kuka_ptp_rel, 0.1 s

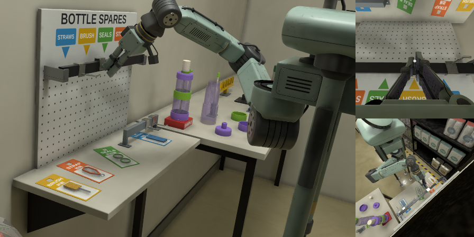R joints 63 105 -57 121 86 -88 58, 724 16 285, 65 4 -76, -7 100 0, 3. Torso joints 611. Base. Camera 43 972 508, 40 -87 -29, -88 -45 13

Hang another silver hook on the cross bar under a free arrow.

PTP_REL {A1 0.03, A2 -0.12, A3 -0.08, A4 0.19, A5 -0.14, A6 0.03, A7 0.11}
GRIP(0.0)
